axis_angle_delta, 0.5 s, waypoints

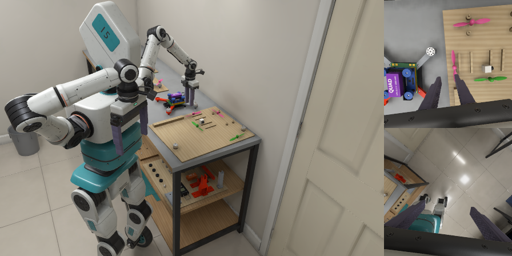R 318 -194 403, 0 0 -100, 0 -100 0, 128. L 93 675 94, 0 0 -100, 90 -44 0, 38. Base. Camera 881 -875 1020, -37 75 -54, 89 46 3

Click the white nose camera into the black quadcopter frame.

right position: 0.0 0.0 0.0
left position: 4.8 -2.5 -1.1; rotation: 0.00 -0.01 1.00 34.3
base: 0.0 0.0 0.0
